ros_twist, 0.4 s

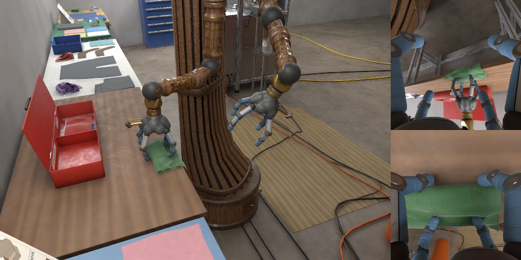R -19 -650 871, -2 -4 -100, 1 100 -4, 116, tips 0 -68 179, 67 0 179, 0 68 179, -70 1 179. L 331 -480 983, -50 -14 -86, 78 -51 -37, 160, tips 0 89 179, 90 0 179, 0 -90 179, -90 0 179. Base. Camera 654 -1505 1599, -42 75 -51, 88 47 -3

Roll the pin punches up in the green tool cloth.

right_twist: {linear: {x: 0.012, y: 0.013, z: 0.001}, angular: {x: 0.01, y: 0.01, z: 0.04}}
right_gripper: {position: 0.131}
right_thumb: {thumb_x: 0.000, thumb_y: -0.007, thumb_z: 0.000}
right_index: {index_x: 0.002, index_y: 0.000, index_z: 0.000}
right_middle: {middle_x: 0.000, middle_y: 0.009, middle_z: -0.002}
right_ring: {ring_x: -0.004, ring_y: 0.001, ring_z: -0.001}
left_twist: {linear: {x: 0.000, y: 0.000, z: 0.000}, angular: {x: 0.00, y: 0.00, z: 0.00}}
left_gripper: {position: 0.159}
left_thumb: {thumb_x: 0.000, thumb_y: 0.000, thumb_z: 0.000}
left_index: {index_x: 0.000, index_y: 0.000, index_z: 0.000}
left_middle: {middle_x: 0.000, middle_y: 0.000, middle_z: 0.000}
left_ring: {ring_x: 0.000, ring_y: 0.000, ring_z: 0.000}
cmd_vel: {linear: {x: 0.000, y: 0.000}, angular: {z: 0.000}}
